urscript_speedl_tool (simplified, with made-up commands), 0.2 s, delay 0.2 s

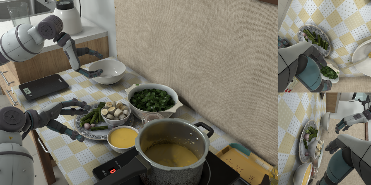R -204 629 738, 89 44 8, -5 -7 100, 119, tips 21 -14 152, 30 130 154, 6 130 155. L -182 565 1072, 88 34 33, 7 -78 62, 47, tips 21 -24 153, 30 -92 154, 6 -92 154. Camera 768, 0 56 83, 100 0 0

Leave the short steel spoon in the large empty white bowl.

right: speedl(in_tool([0.000, 0.000, 0.000, 0.00, 0.00, 0.00]), a=5)
right: rq_move(0)
right: set_thumb([0.000, 0.000, 0.000])
right: set_index([0.000, 0.000, 0.000])
right: set_middle([0.000, 0.000, 0.000])
left: speedl(in_tool([-0.016, 0.013, -0.024, 0.00, 0.00, 0.00]), a=5)
left: rq_move(154)
left: set_thumb([0.000, 0.000, 0.000])
left: set_index([0.000, 0.000, 0.000])
left: set_middle([0.000, 0.000, 0.000])
